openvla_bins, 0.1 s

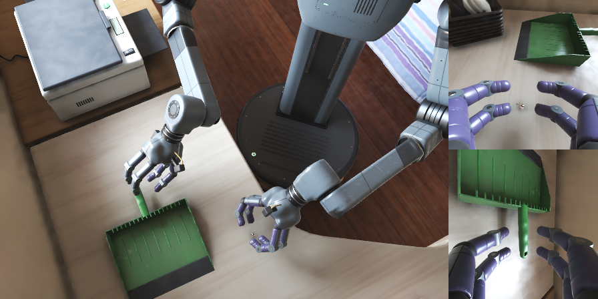R -229 98 1091, -49 74 47, -66 4 -75, 51, tips 22 -35 176, 22 35 176, -22 35 176, -22 -35 176. L 69 234 1058, -61 62 50, -49 -79 37, 42, tips 22 31 156, 22 -30 156, -22 -30 156, -22 30 155. Camera 1860, 1 -43 -90

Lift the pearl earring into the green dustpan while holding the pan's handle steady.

126 132 130 128 128 128 79 128 130 127 128 124 127 128 124 127 128 132 127 127 130 131 128 128 128 59 128 127 129 128 130 129 128 130 129 128 127 129
